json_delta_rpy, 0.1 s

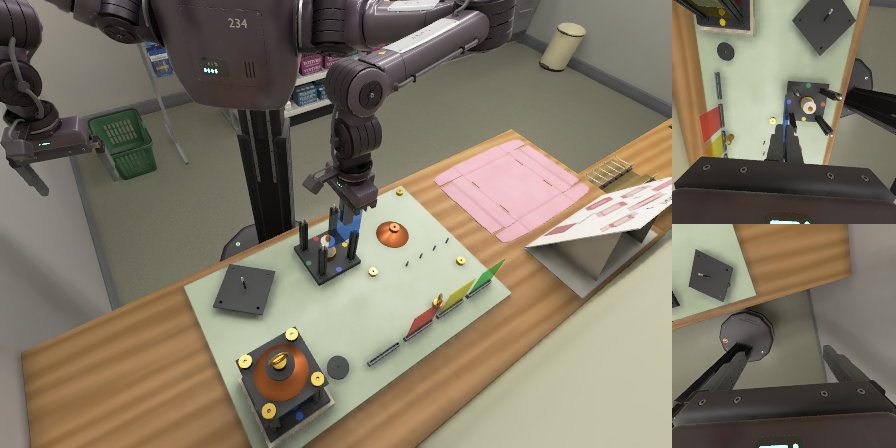R 402 -247 323, 0 0 -100, 41 -91 0, 110. L 404 271 263, 1 0 -100, -83 -56 -1, 2. Base. Camera 867 232 818, -62 3 -78, -3 100 6

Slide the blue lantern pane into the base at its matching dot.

{"left": {"position": {"x": -7.5, "y": -4.6, "z": -3.7}, "grip": 0.00}}
